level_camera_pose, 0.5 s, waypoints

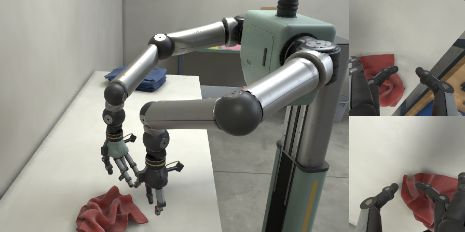R -180 741 1110, 0 100 0, 78 0 -62, 36, tips 0 -28 145, 23 102 129, 0 26 147, -23 102 129. L -29 715 908, 0 100 0, 42 0 -91, 37, tips 0 28 145, 23 -99 132, 0 -27 147, -23 -103 129. Base. Camera 1625, 2 41 91, 100 -5 0
R455685527500600500578500438036t500500500i500500500m500500500r500500500 L493679477500600500542500409037t500500500i500500500m500500500r500500500 B500500500

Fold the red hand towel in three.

R454687525500600500575500434036 L494680475500600500555500416037i500497497
